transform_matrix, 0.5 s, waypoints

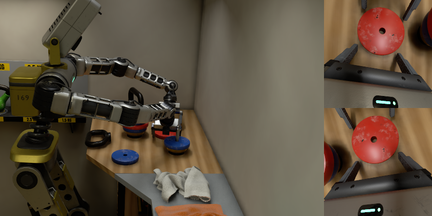R 528 151 20, 8 54 -84, 99 -14 0, 110. L 546 274 20, -8 -54 -84, -99 15 0, 110. Base. Camera 330 -1621 813, 9 94 -34, 100 -7 6
right matrix: 0.120 0.990 0.076 0.528 0.829 -0.142 0.540 0.151 0.545 -0.002 -0.838 0.020; gripper: 0.110
left matrix: -0.125 -0.989 -0.081 0.546 -0.826 0.149 -0.544 0.274 0.550 -0.001 -0.835 0.020; gripper: 0.110
base: 0.000 0.000 0.000

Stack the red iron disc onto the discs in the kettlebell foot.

right matrix: 0.118 0.990 0.076 0.530 0.829 -0.140 0.541 0.167 0.546 -0.001 -0.838 0.016; gripper: 0.093
left matrix: -0.125 -0.989 -0.079 0.544 -0.826 0.148 -0.543 0.258 0.549 -0.003 -0.836 0.016; gripper: 0.091
